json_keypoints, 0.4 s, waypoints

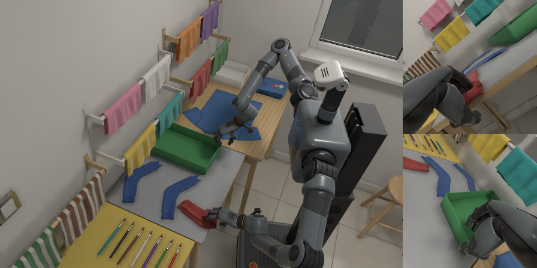R 408 -212 126, -1 -1 -100, 97 22 -1, 35, tips 17 21 124, 26 72 125, 6 72 125, -15 73 121. L 406 178 8, 46 -14 -88, -84 25 -48, 47, tips 17 -16 124, 26 -79 125, 6 -79 125, -15 -78 121. Base. Camera 465 1039 1346, 4 -73 -68, -99 -12 7
{"right": {"points": [408.5, -211.4, 246.3, 381.0, -218.2, 126.5, 434.5, -205.8, 126.1], "thumb": [17.2, 20.9, 123.7], "index": [25.8, 72.4, 124.7], "middle": [5.6, 72.3, 124.8], "ring": [-14.9, 72.8, 121.0]}, "left": {"points": [350.9, 194.5, 113.3, 377.3, 186.1, -8.2, 433.9, 169.0, 23.9], "thumb": [16.7, -15.5, 123.6], "index": [26.5, -79.3, 124.9], "middle": [5.6, -79.4, 124.7], "ring": [-15.4, -78.4, 121.3]}, "base": [0.0, 0.0, 0.000]}

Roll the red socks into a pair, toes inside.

{"right": {"points": [408.8, -211.2, 246.0, 381.1, -218.1, 126.3, 434.9, -205.7, 125.8], "thumb": [17.0, 20.5, 123.7], "index": [26.0, 73.1, 124.7], "middle": [5.6, 72.2, 124.8], "ring": [-15.0, 73.4, 121.0]}, "left": {"points": [331.7, 200.6, 90.1, 383.1, 184.2, -22.0, 430.6, 170.1, 21.0], "thumb": [17.3, -15.2, 123.6], "index": [26.5, -77.4, 124.9], "middle": [5.6, -77.4, 124.7], "ring": [-15.4, -78.0, 121.3]}}
